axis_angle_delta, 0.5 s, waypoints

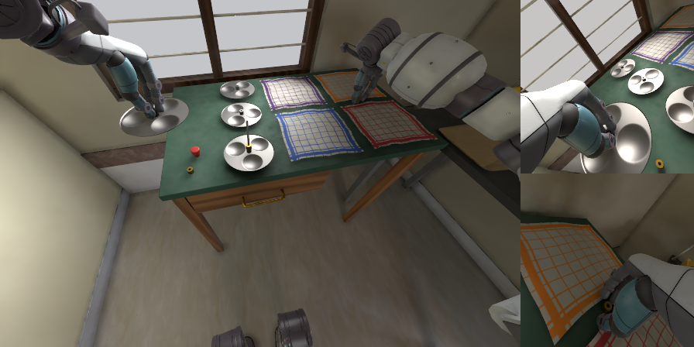R 824 -588 821, -1 1 -100, 43 -90 -1, 28, tips 21 34 153, 34 82 154, 9 82 154. L 662 145 991, 0 0 -100, -96 26 0, 3, tips 22 -45 153, 33 -69 155, 9 -68 154. Base. Head -14 54. Camera 247 -17 1228, 57 -14 -81, -24 -97 0

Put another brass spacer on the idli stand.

right position: 0.0 0.0 0.0; gripper: 1.6; thumb: 0.0 0.6 0.0; index: 0.0 -0.6 0.0; middle: 0.0 -0.7 0.0
left position: 0.0 0.0 0.0; gripper: 0.0; thumb: 0.4 -1.9 -0.6; index: -0.2 1.3 -0.5; middle: 0.0 0.8 -0.3
